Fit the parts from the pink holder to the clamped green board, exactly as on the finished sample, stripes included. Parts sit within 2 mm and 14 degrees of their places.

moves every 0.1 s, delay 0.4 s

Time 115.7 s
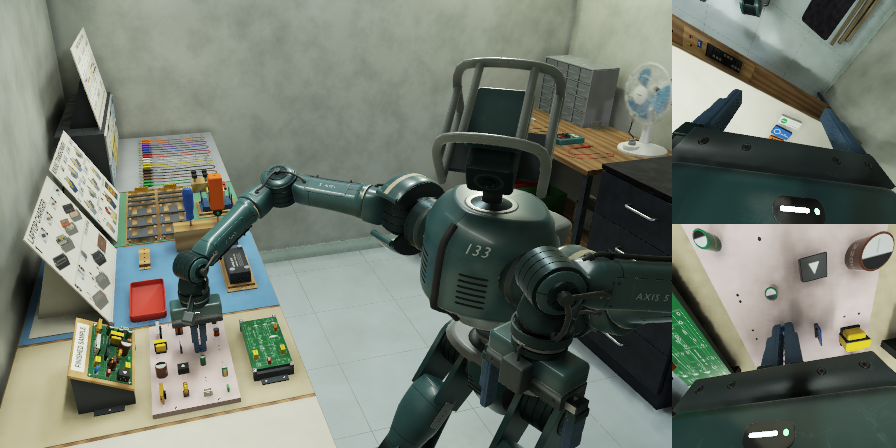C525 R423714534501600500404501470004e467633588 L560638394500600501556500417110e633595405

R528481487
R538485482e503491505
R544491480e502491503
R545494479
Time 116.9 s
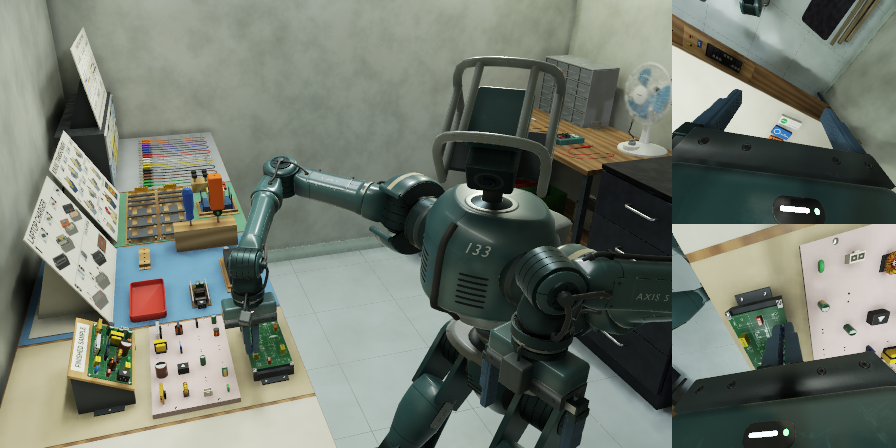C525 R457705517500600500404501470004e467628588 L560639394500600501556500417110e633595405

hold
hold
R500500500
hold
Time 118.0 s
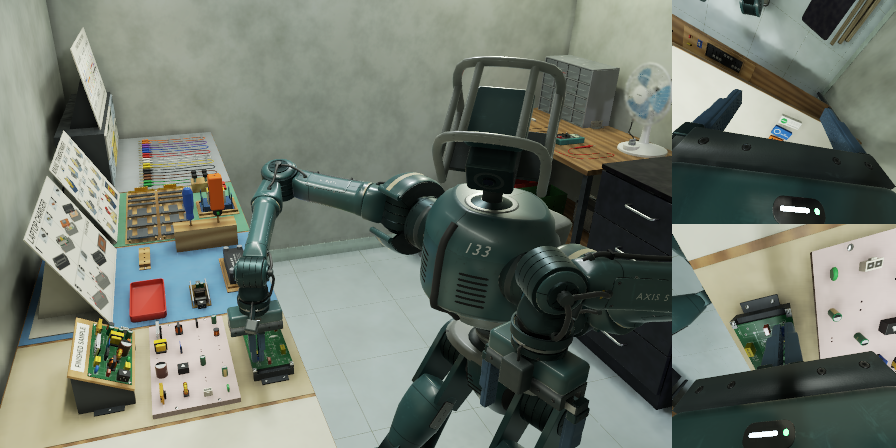C525 R458709517501600500404501470004e467629588 L560638394500600501556500417110e633595405

hold
R500501500
R500502500500500500510
R500502500500500500505
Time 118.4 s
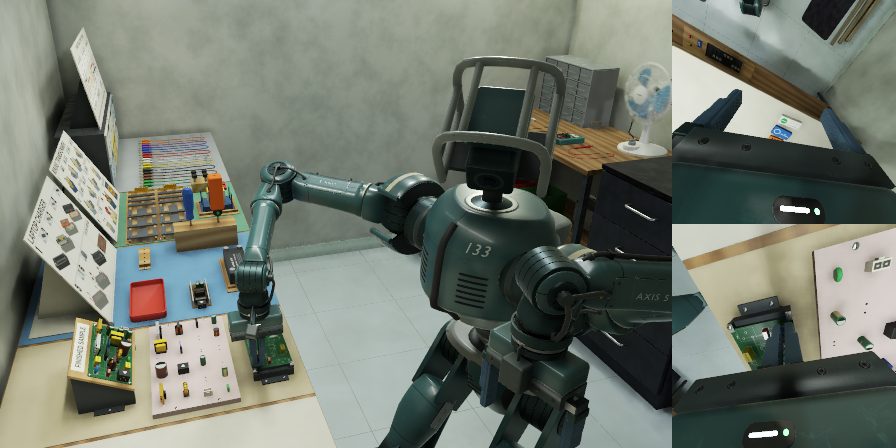C525 R458710517501600500404501470004e467630587 L560638394500600501556500417110e633595405

hold
hold
R500499500
R500495500
R500491500
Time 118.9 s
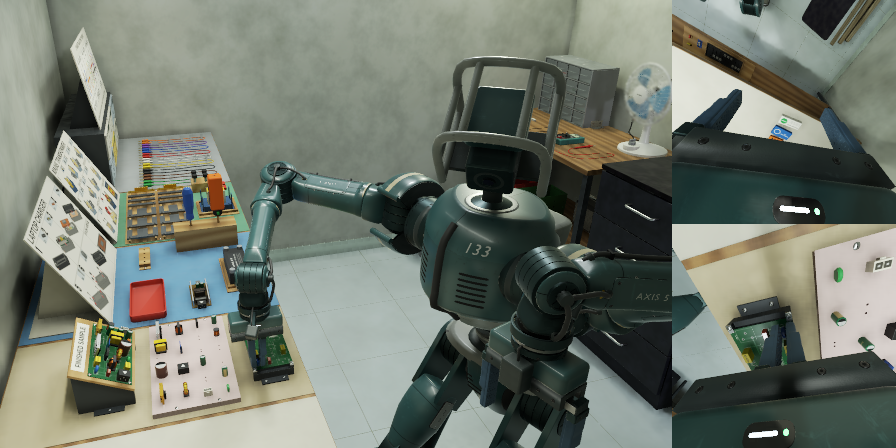C525 R458711517501600500404501470009e467630587 L560638394500600501556500417110e633595405

R500488500e501494501
R498486497e500493498
R487486483e495492484
R475490468500500500506e490495467
R468502459e488499455
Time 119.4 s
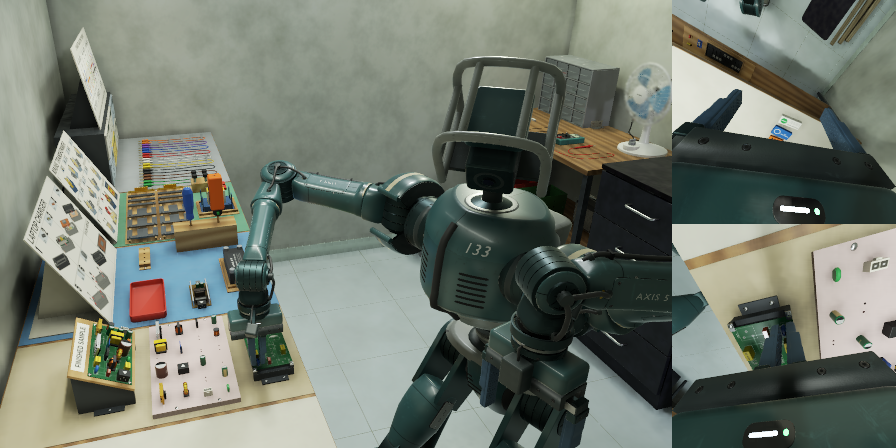C525 R458709517501600500404501470009e467629588 L560638394500600501556500417110e633595405

R469514461
R480516475
R493511491
R499505499
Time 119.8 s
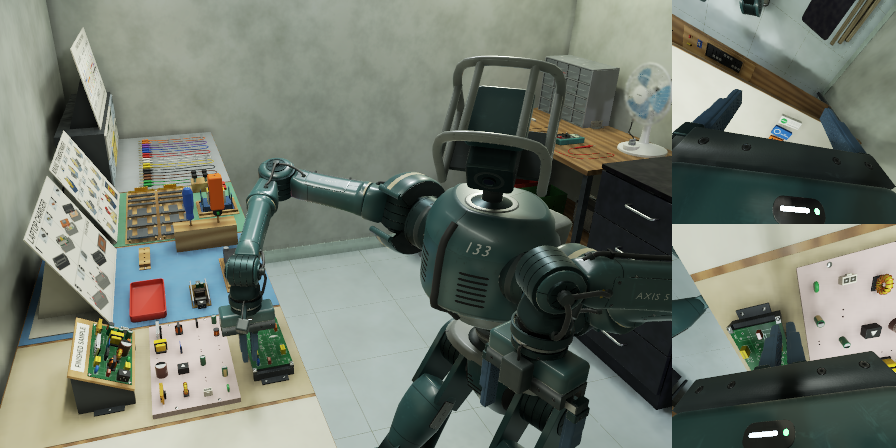C525 R451704508501600500404501471014e463627576 L560639394500600501556500417110e633595405

R500502500
R500501500
hold
hold
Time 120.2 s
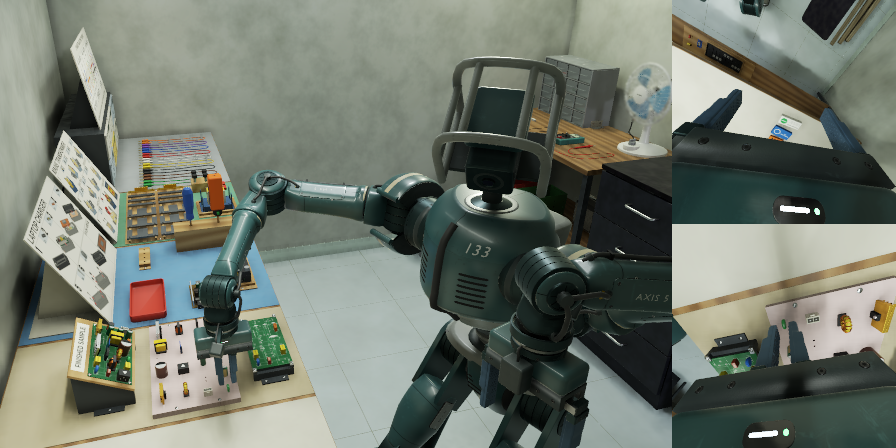C525 R444709500501600500404501471015e462629568 L560638394500600501556500417110e633595405

hold
R500507500
R500512500
R500513500
R500508500
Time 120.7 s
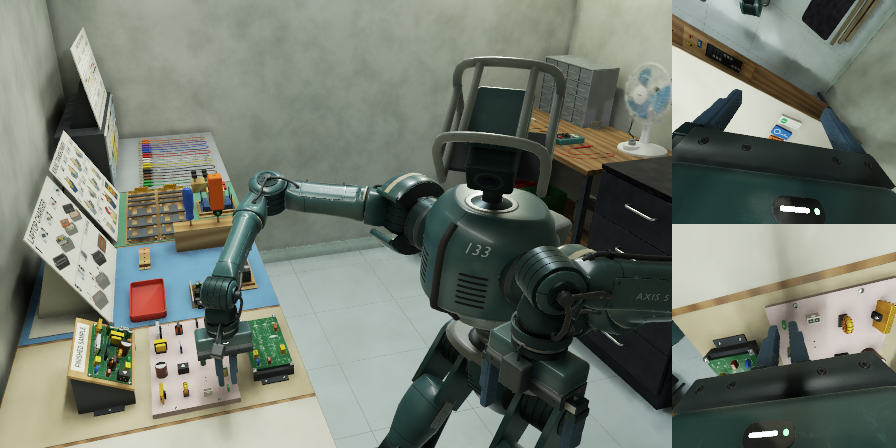C525 R444710500501600500404501470015e462629568 L560638394500600501556500417110e633595405

R500504500
hold
hold
R500500501500500500485
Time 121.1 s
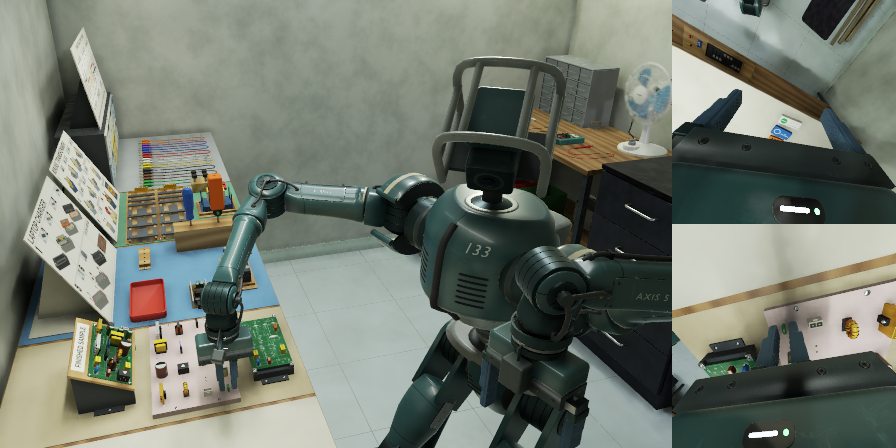C525 R444714500501600500404501470015e462631568 L560638394500600501556500417110e633595405

hold
hold
hold
hold
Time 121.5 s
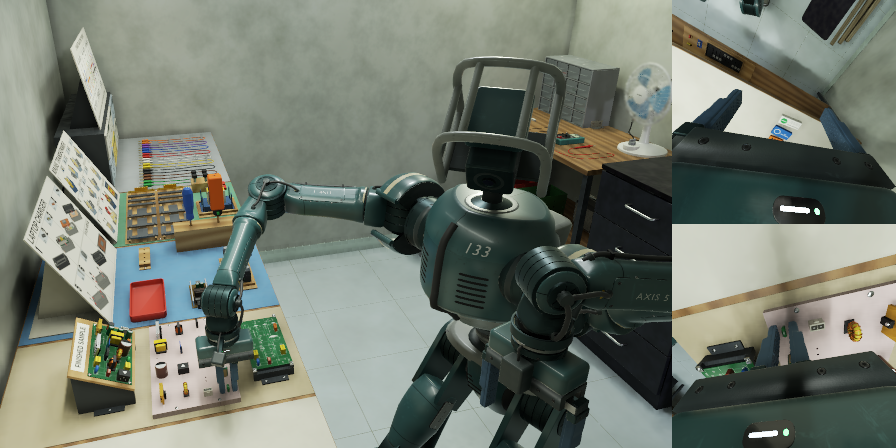C525 R444714500501600500404501470015e462632568 L560638394500600501556500417110e633595405

hold
R500494500
R501488501
R505481508
R512479517
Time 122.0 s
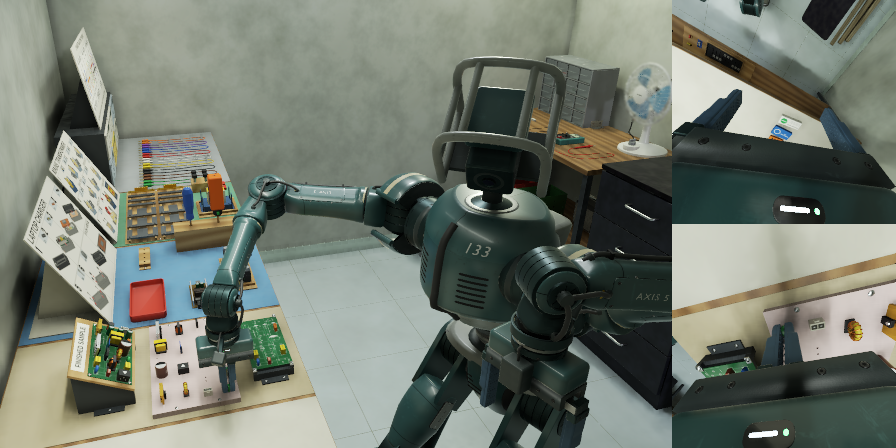C525 R445714500501600500404501470004e462632568 L560638394500600501556500417110e633595405

R520481528
R526486537
R530490543e515496547
R531494545e519498549
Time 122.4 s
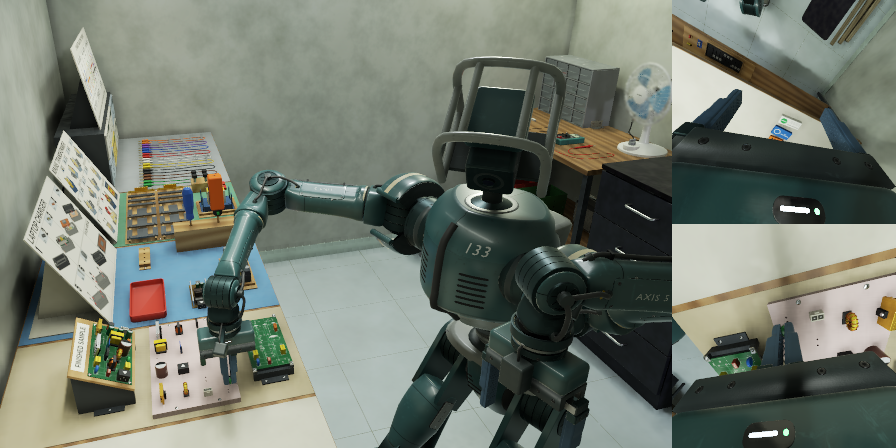C525 R447708503500600500404500471004e463629573 L560639394500600501556500417110e633595405

R531498545
R529501542
R524506533
R517511524
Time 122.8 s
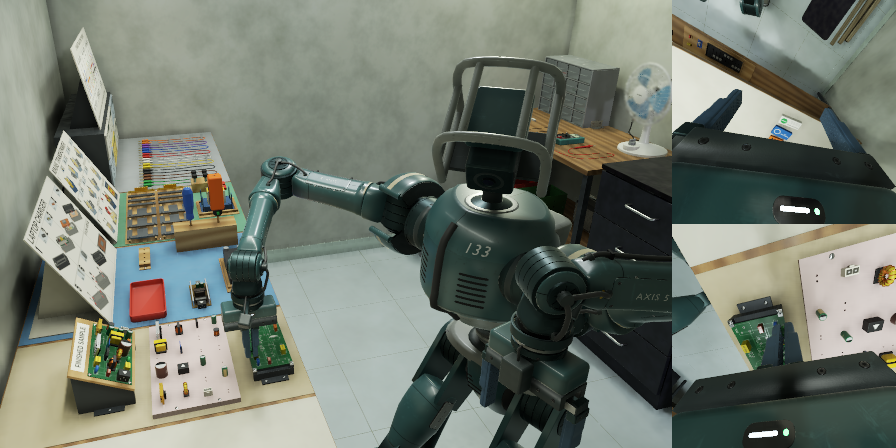C525 R459703520500600499404500471004e469627592 L560639394500600501556500417110e633595405

R509511513
R503508505500500500500
R500505500
R499503500
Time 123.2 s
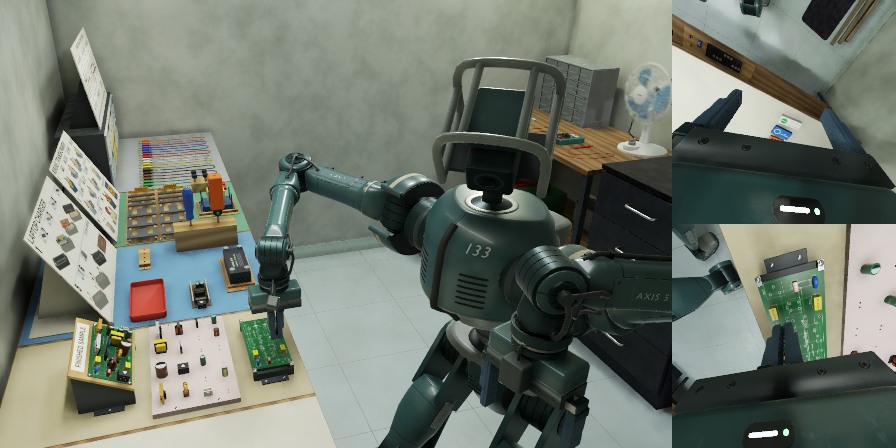C525 R469705534501600500404501471004e477631606 L560638394500600501556500417110e633595405

hold
R500501500
hold
hold
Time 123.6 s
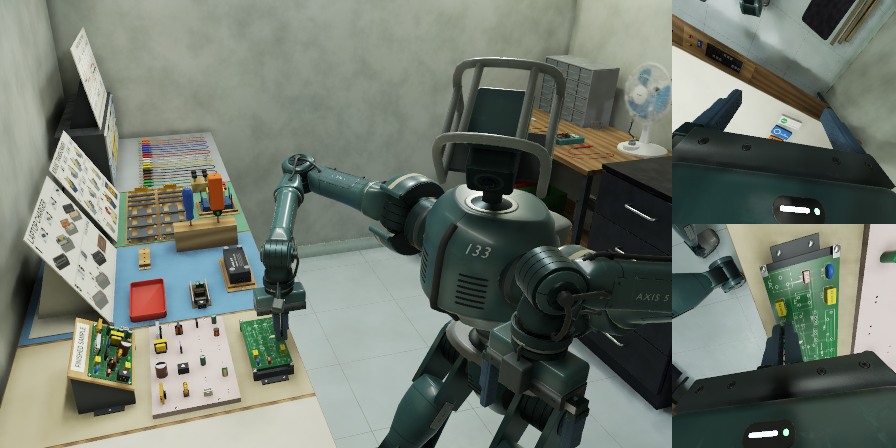C525 R469707535501600500404501470004e478632607 L560638394500600501556500417110e633595405

hold
R500503500
R500506500
R500508500
R500506499
R500504500
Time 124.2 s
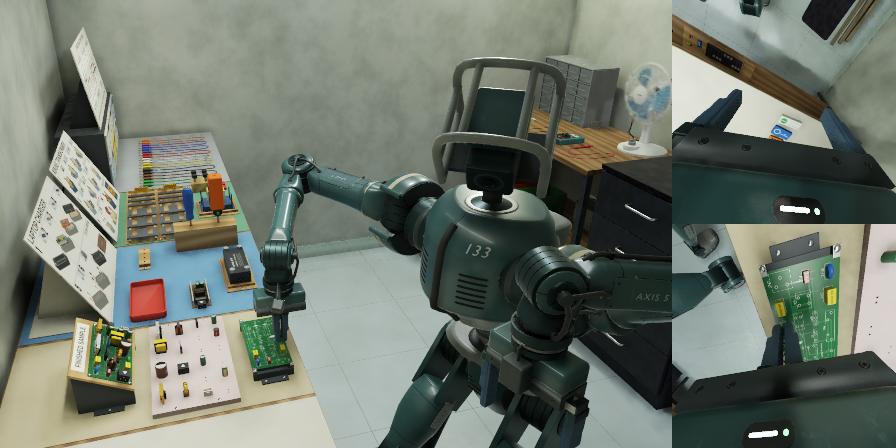C525 R470708535501600500404501470004e478632607 L560638394500600501556500417110e633595405

hold
hold
hold
R500501500
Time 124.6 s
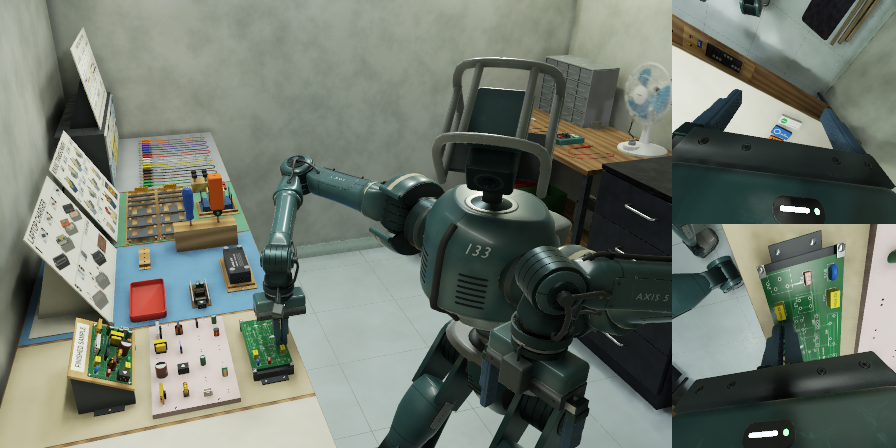C525 R470710535501600500404501471004e477633606 L560639394500600501556500417110e633595405

R500502500500500500510
R500501500500500500505
hold
R500500499
hold
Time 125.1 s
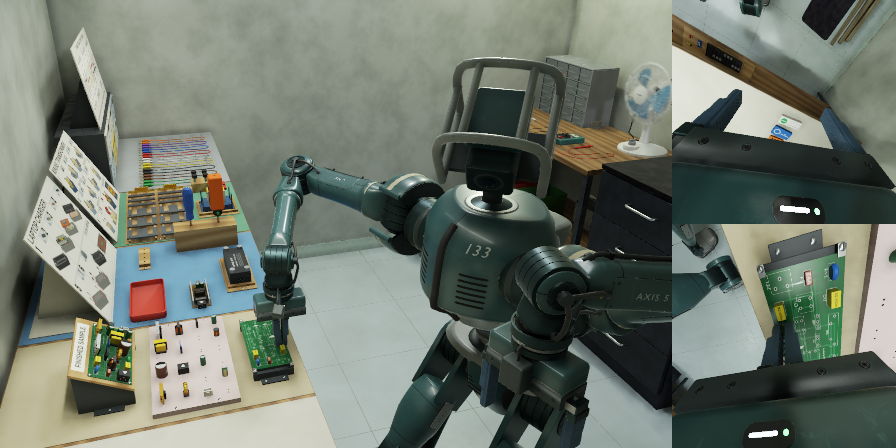C525 R470711535501600500404501471009e477633606 L560638394500600501556500417110e633595405

R500496500
R500491500
R500487500
R499486501
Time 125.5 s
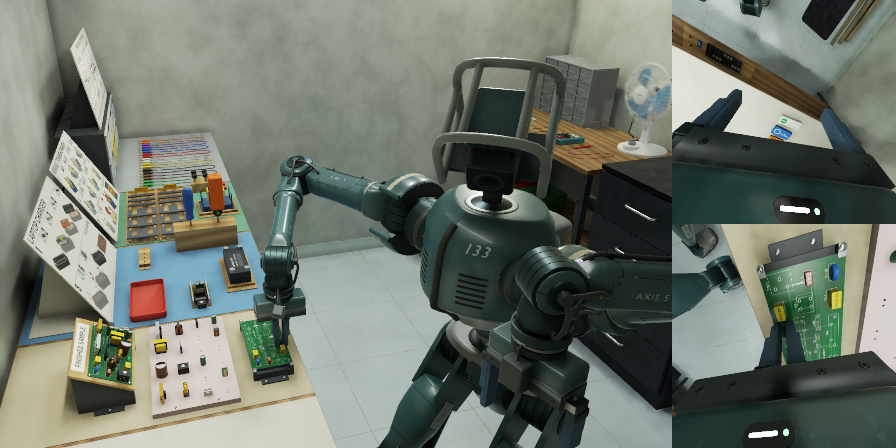C525 R470711534501600500404500470009e477633606 L560638394500600501556500417110e633595405

R491487504
R480489507
R467494512
R457497515500500500514e503496503
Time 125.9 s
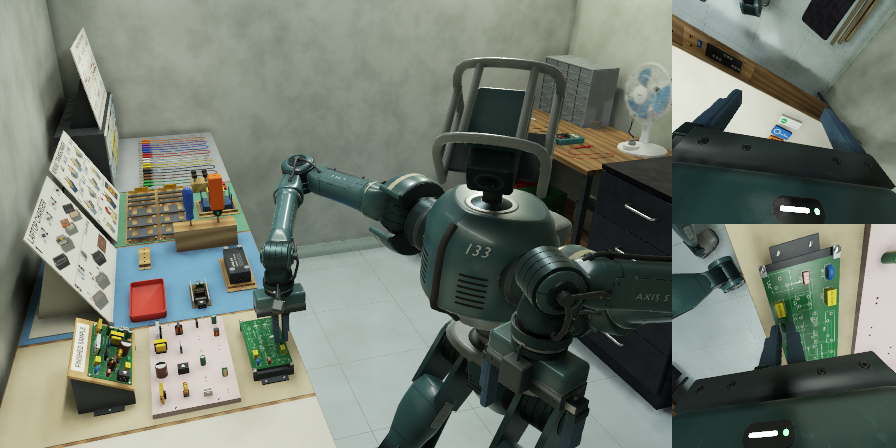C525 R469705535501600500405500470009e478632607 L560639394500600501556500417110e633595405

R451500517e500496500
R448501517
R450504518
R453506516
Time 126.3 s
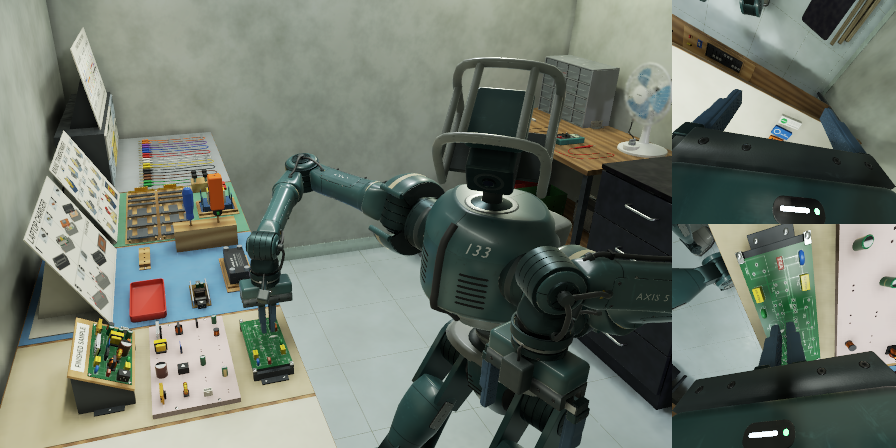C525 R457703539501600500404501471013e480632609 L560638394500600501556500417110e633595405

R462509513
R472512509
R485511505
R495509502
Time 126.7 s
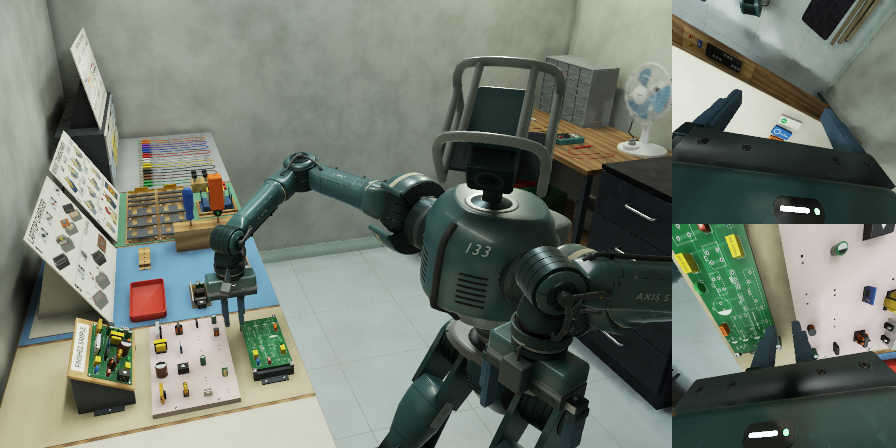C525 R434705547501600500404501471023e478631607 L560639394500600501556500417110e633595405

R500505500
hold
hold
hold
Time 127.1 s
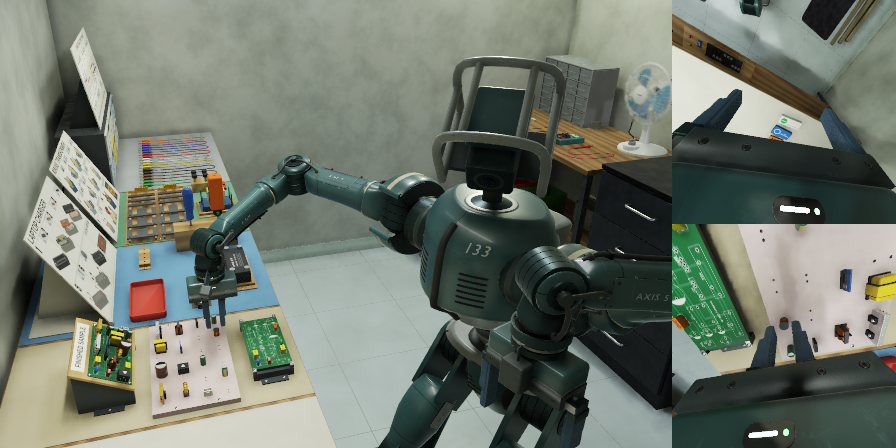C525 R429709549501600500404501470023e476632604 L560638394500600501556500417110e633595405

hold
R500507500
R500513500
R500513500
R500508500
R500504500
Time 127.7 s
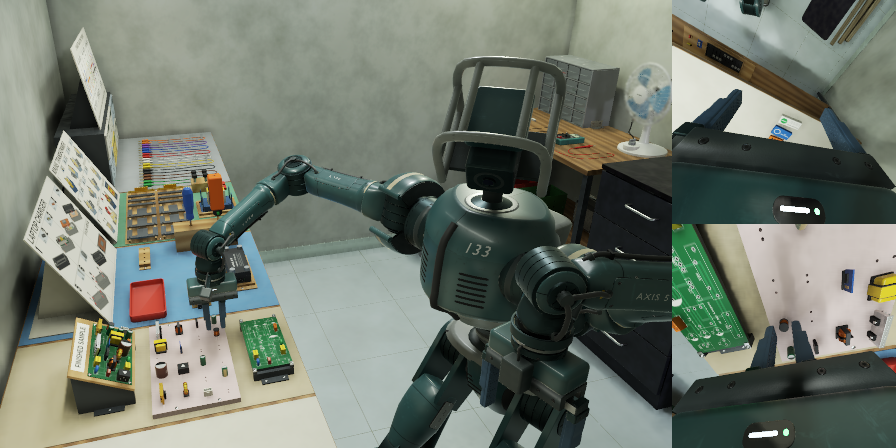C525 R429709549500600500404500470023e476632604 L560638394500600501556500417110e633595405

hold
hold
R500500500500500500484
hold
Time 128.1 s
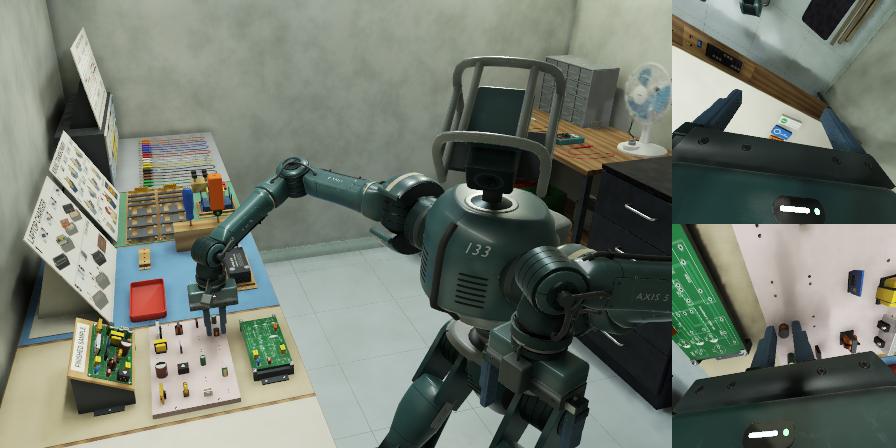C525 R429714549500600500404500471023e475633603 L560638394500600501556500417110e633595405

hold
hold
hold
hold
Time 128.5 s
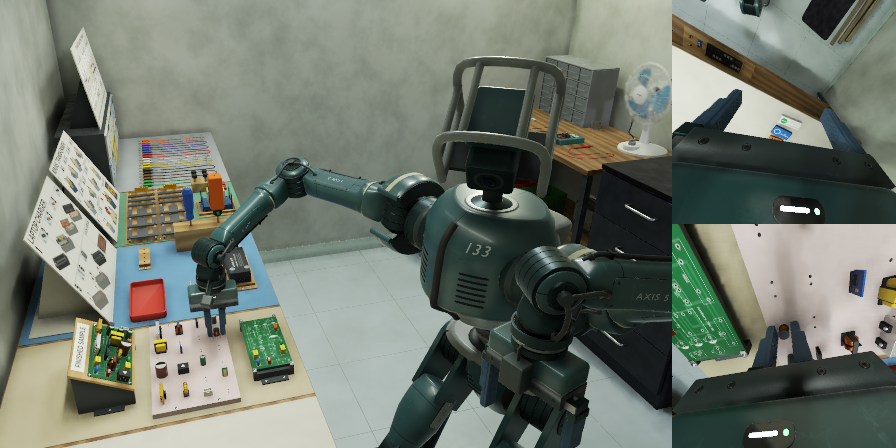C525 R429714549500600500404500471014e475633603 L560638394500600501556500417110e633595405

R500494500
R501487501
R507479503
R515476506
R524479509
R532486512
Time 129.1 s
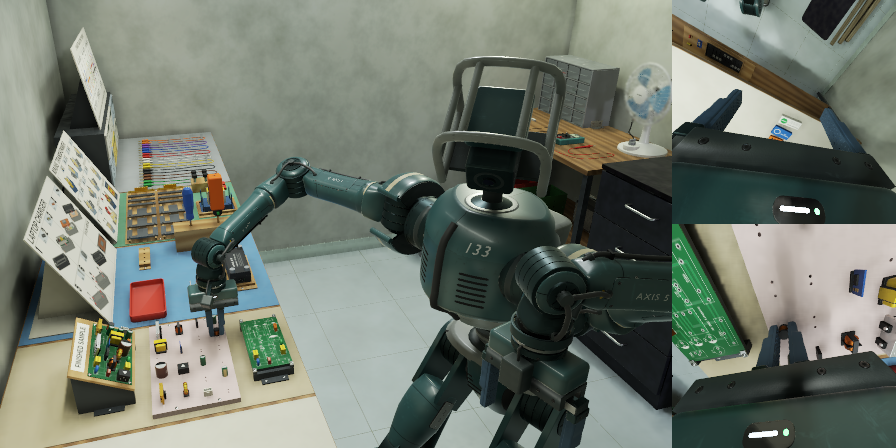C525 R429712549500600500404500470013e476633604 L560638394500600501556500417110e633595405

R536493514
R535497514
R529505511
R520511508
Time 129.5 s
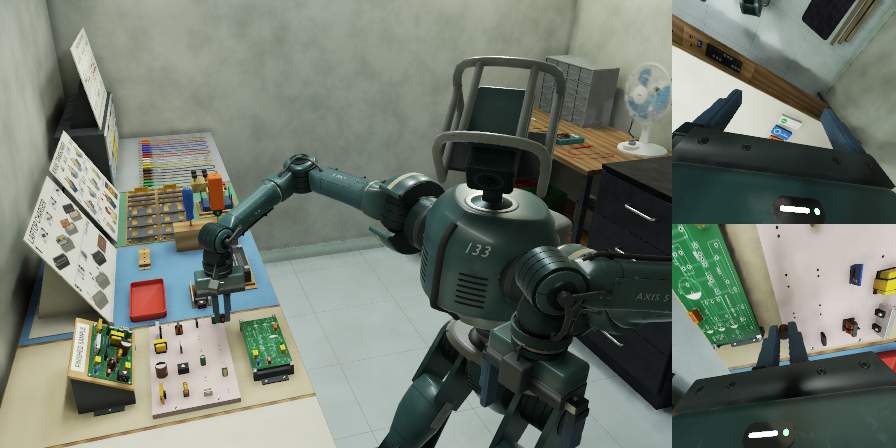C525 R438704553500600500404500471013e483633612 L560639394500600501556500417110e633595405

R510512504
R503509502
R500505500
R500502500
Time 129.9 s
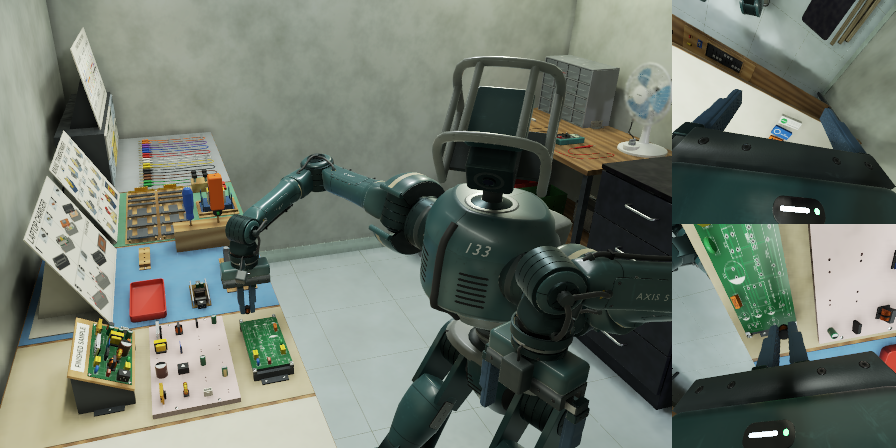C525 R451705557500600500404500471013e491636620 L560638394500600501556500417110e633595405

hold
hold
hold
R500504500
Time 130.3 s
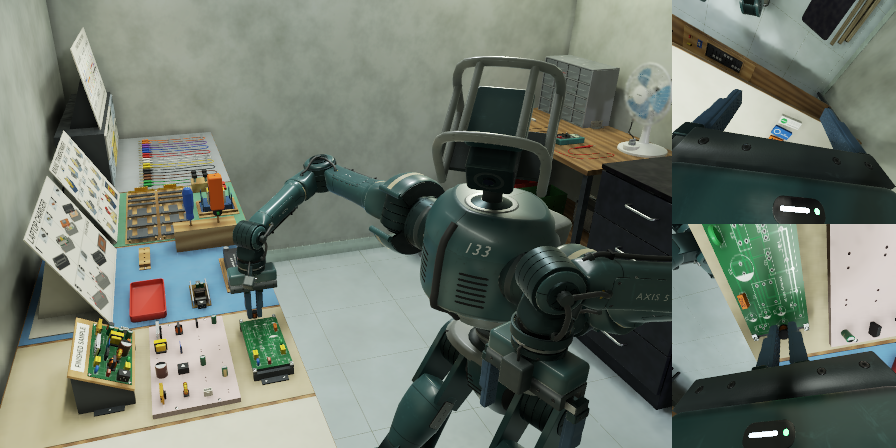C525 R451707558501600500404500470013e491637620 L560638394500600501556500417110e633595405

R500507499
R500508499
R500506500
R500504501
hold
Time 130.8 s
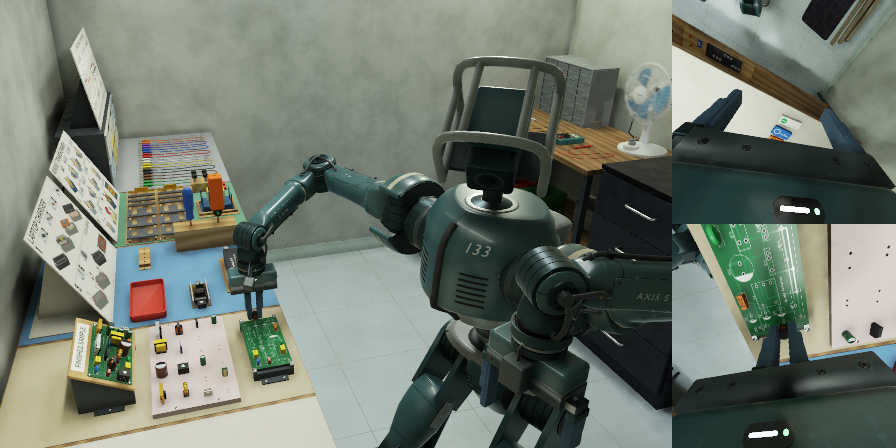C525 R451709557501600500404500470013e491637620 L560638394500600501556500417110e633595405

hold
hold
R500501500
R500502500500500500510
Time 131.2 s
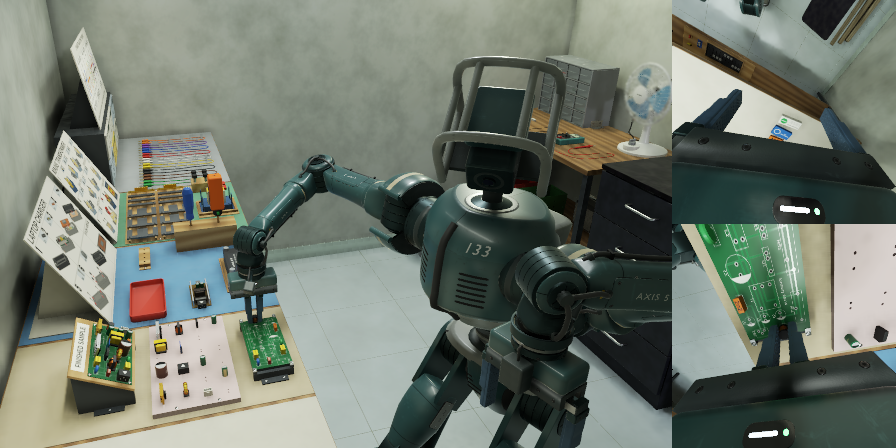C525 R451710558501600500404500470013e490637619 L560638394500600501556500417110e633595405

R500502500500500500505
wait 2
R500499500
R500495500
R500491500
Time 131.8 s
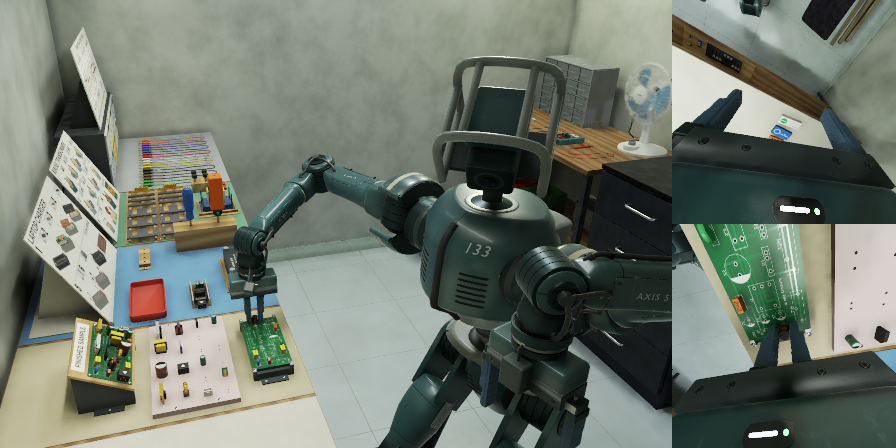C525 R451711558501600500404500470018e490637619 L560638394500600501556500417110e633595405

R500487500
R499485499
R493487495
R485490490
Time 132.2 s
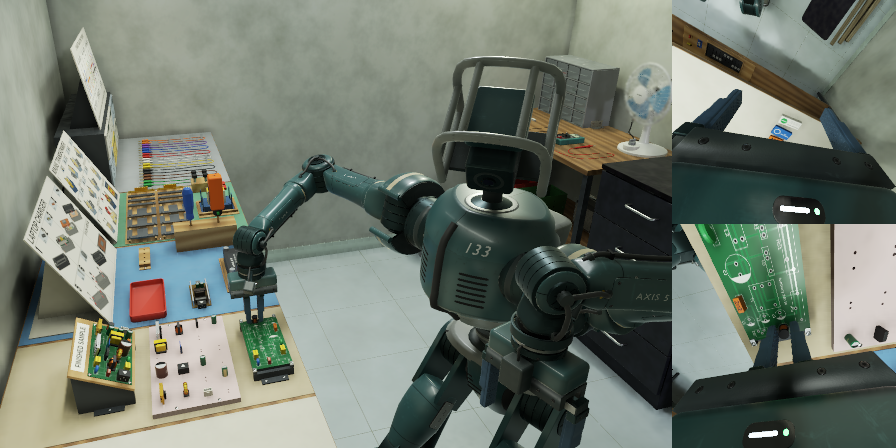C525 R451709558500600500404500471018e491637620 L560638394500600501556500417110e633595405

R474493484
R467496479500500500495e473486473 Le499500500
R462498476
R460498475
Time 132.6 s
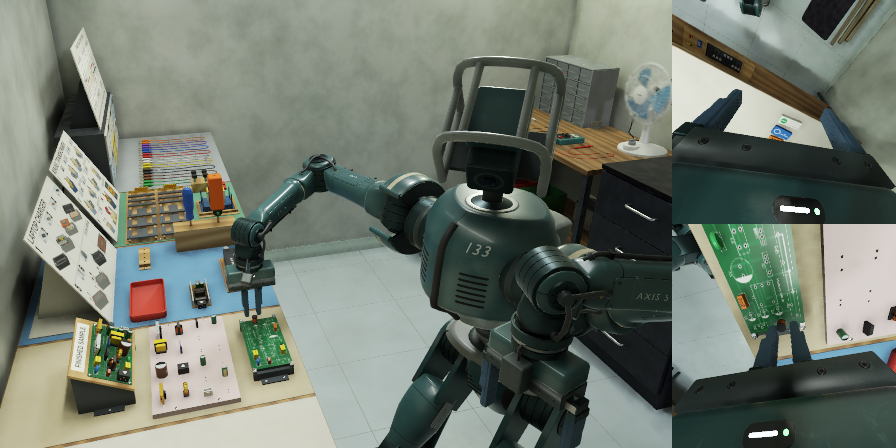C525 R447703555500600500404500471018e489636618 L560638394500600501556500417110e633595405

R461501475
R460502475
R461504476
R464505477
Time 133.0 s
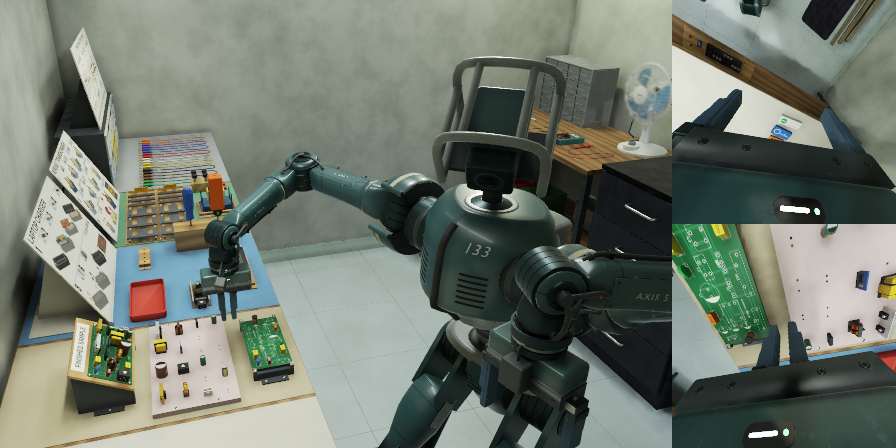C525 R431703545501600500404501471013e477630605 L560638394500600501556500417110e633595405

R471508482
R479509487
R488509493
R496508498
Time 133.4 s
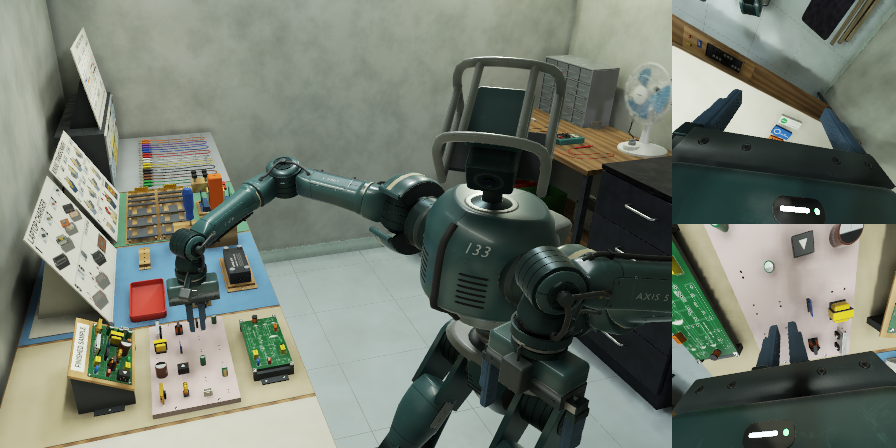C525 R417704537501600500404501471013e468630589 L560638394500600501556500417110e633595405

hold
R500503501
hold
hold
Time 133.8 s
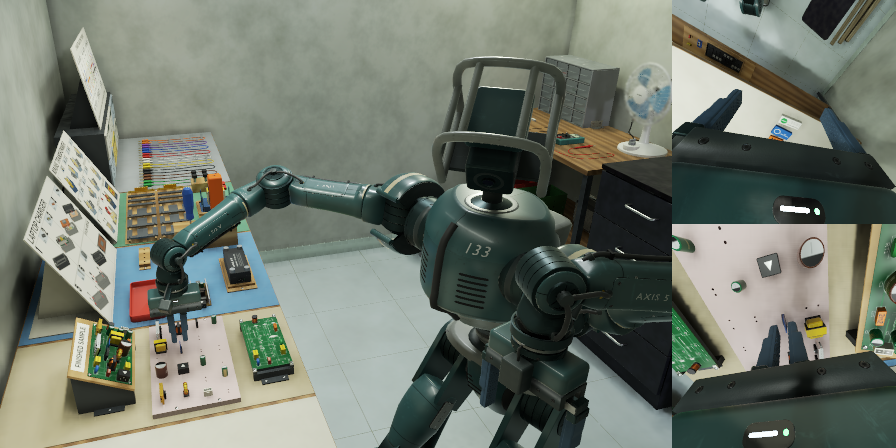C525 R411708533500600500404500470013e465632582 L560638394500600501556500417110e633595405

hold
R500506500
R500513500
R500514500
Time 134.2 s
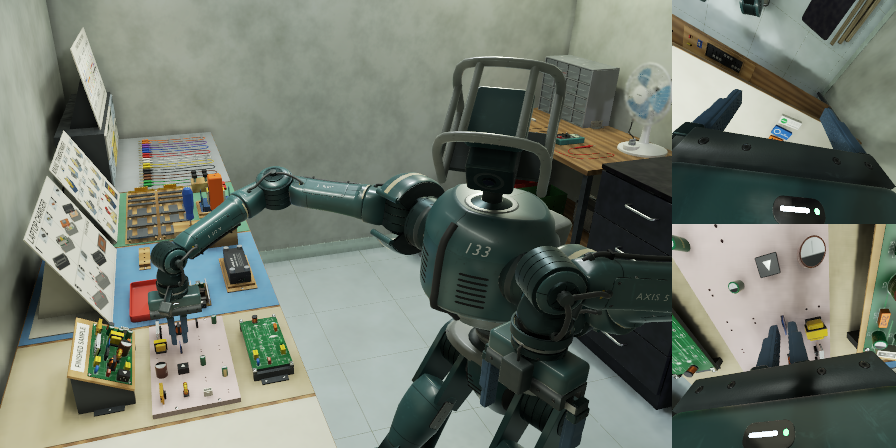C525 R411709533500600500404500471013e465632582 L560638394500600501556500417110e633595405

R500509500e499499496
R501504500e499499498
Re500499500
hold
R500500500500500500487
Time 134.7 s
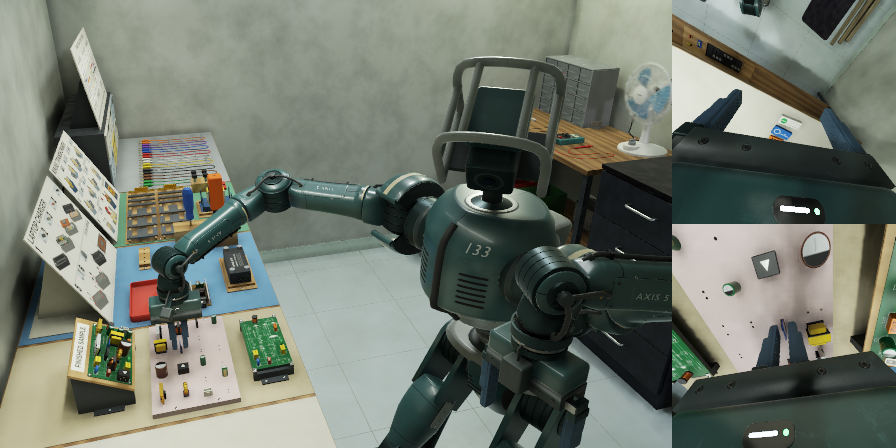C525 R411713533500600500404500471013e464633581 L560639394500600501556500417110e633595405

hold
hold
hold
hold
